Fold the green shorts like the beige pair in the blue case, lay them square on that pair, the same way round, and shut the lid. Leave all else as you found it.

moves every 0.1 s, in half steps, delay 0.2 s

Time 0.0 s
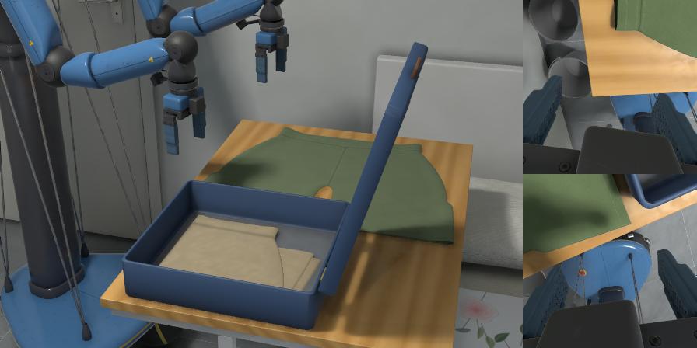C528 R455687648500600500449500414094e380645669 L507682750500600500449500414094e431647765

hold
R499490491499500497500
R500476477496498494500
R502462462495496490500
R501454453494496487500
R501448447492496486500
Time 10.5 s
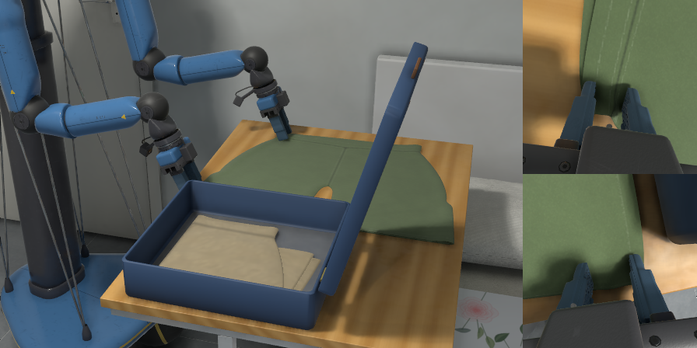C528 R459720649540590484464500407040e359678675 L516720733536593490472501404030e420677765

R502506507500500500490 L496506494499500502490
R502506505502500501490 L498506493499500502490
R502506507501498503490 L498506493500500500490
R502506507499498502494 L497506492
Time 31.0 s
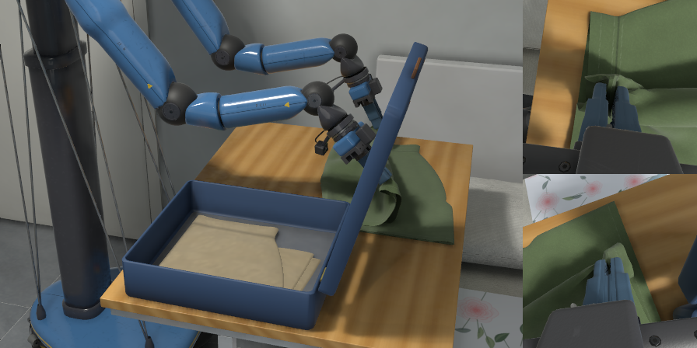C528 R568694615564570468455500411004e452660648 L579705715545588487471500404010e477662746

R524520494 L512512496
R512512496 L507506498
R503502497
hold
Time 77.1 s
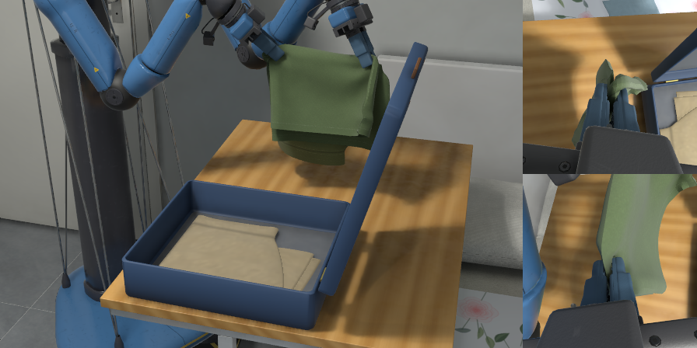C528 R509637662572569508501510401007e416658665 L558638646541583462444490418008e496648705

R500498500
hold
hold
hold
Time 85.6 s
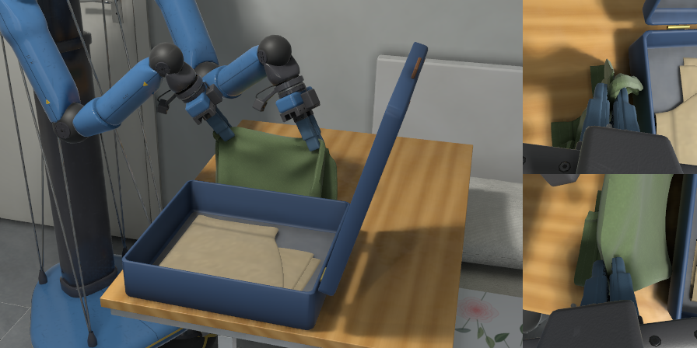C528 R481682647556582509499512401007e386679665 L530682630541584465447490416008e464669709

R496504499501500503500
hold
hold
hold
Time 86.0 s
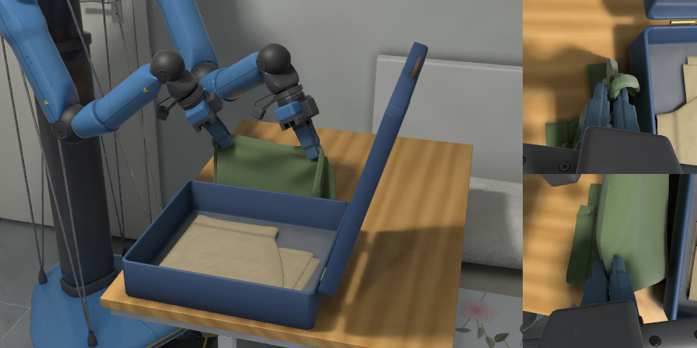C528 R480685646554584509499512401007e386679665 L530685629541585466447491415008e464669708

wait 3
B501496500
B506488500
B513477500
B520466500
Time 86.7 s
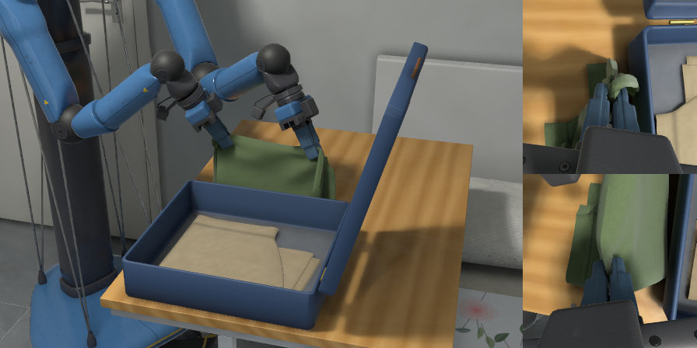C528 R480685645554584509499511401007e385679664 L530685628540585466447491415008e464669708

B525457500
B528451500
B529448501
B530448501
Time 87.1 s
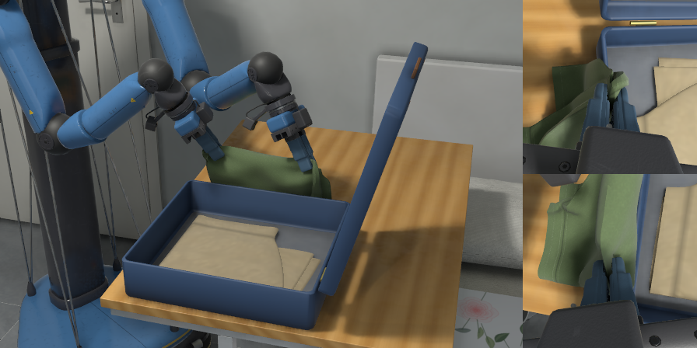C528 R475685627554584509499512401007e381679649 L524685610541585466447491415008e459669692

B529450500
B526454500
B522461500
B517471500
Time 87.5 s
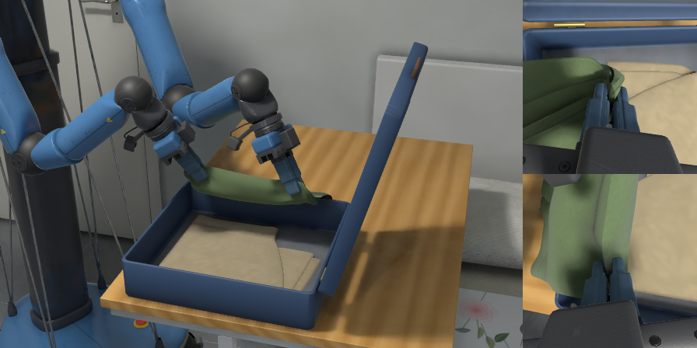C528 R467685602554584510499512401007e373679623 L517685585541585466448491415008e451669667

B511481500
hold
hold
hold
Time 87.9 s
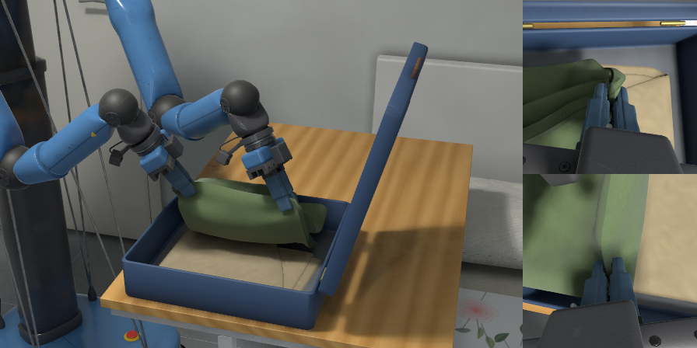C528 R463685588554583510499512401007e369679608 L513686572541585466448492415008e447669652

hold
hold
hold
hold
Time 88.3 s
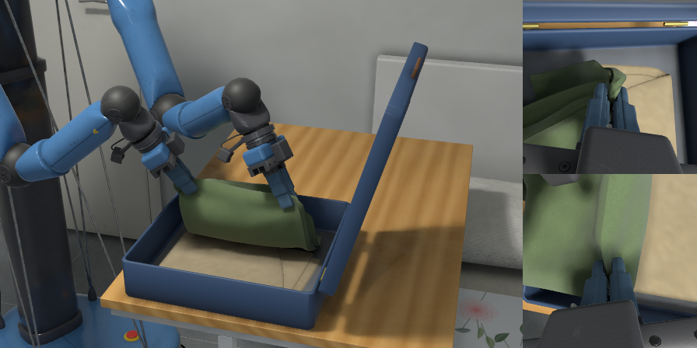C528 R463685590554584509499512401007e369679608 L513685574541585466448491415008e447669652

hold
hold
R499498502500500500500 L499498502500500500500
hold
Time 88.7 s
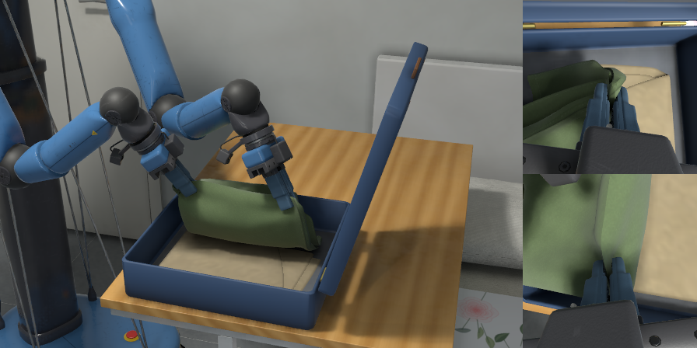C528 R463685590554584510499512401007e369679608 L513685573541585466448491415008e447669652

hold
hold
hold
hold
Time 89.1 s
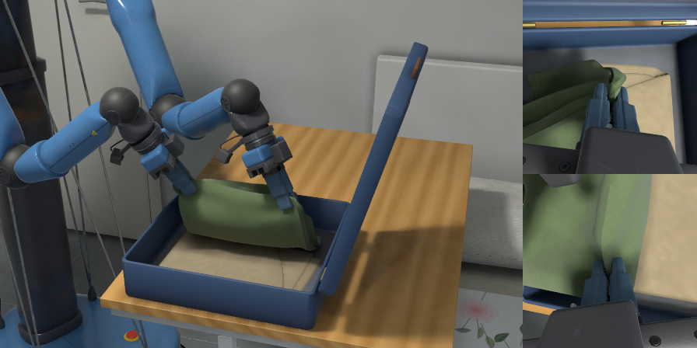C528 R463685590554583510499512401007e369679608 L513685573540585466448491415008e447669652

hold
hold
R495508490499502502500 L500508489
R495516479499502504500 L497516480501498498500
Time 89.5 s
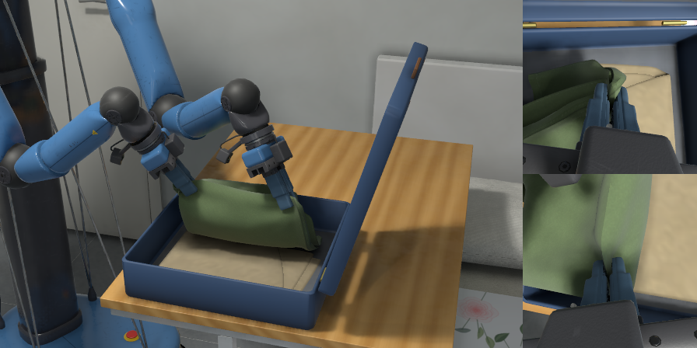C528 R463685590554583510499512401007e369679608 L513685573540585466448491415008e447669652

R493522474500502506500 L495520474503496499500
R491522473499504508500 L494522472
R492524471497504507500 L492522469501496498500
R492526469497504507500 L492522469501496498500
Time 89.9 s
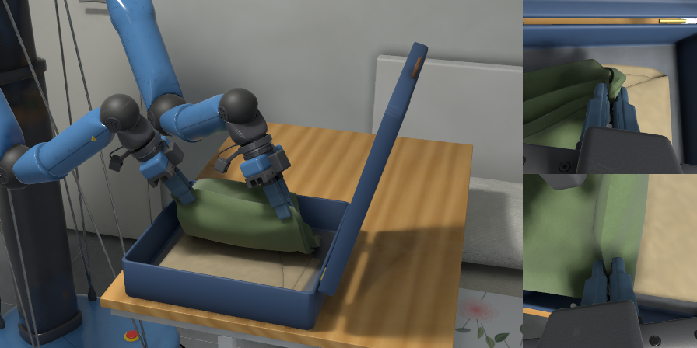C528 R462689585552585508497511401007e368679607 L512689569541585468449492414008e446668650

R491528469499504508500 L492524469
R489526468499504508500 L492526469502498501500
R489528468 L492526469502496501500
R491528469498502506500 L492526469501496498500
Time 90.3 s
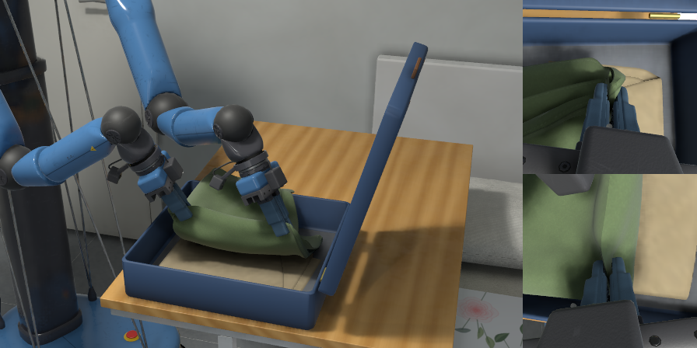C528 R461695579547588506494510401007e368679606 L510695562542586470451493413008e446666646

R490526470499504508500 L492524471
R491526473499504508500 L491524473500498500500
R491526473497504507500 L493524474
R490524475497502507500 L493522474500498500500
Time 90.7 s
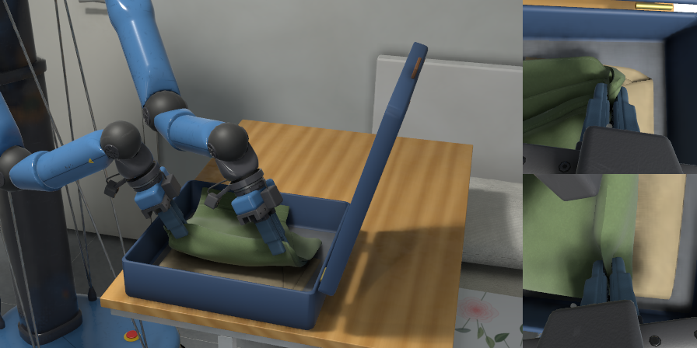C528 R459701572544590504491509401007e368679604 L508701555543586472453495412008e445663642

R490522477500502506500 L492522476
R490522477500502506500 L491520477500498500500
R491520479500502506500 L493518480
R492518482499502504500 L494514481500498500500
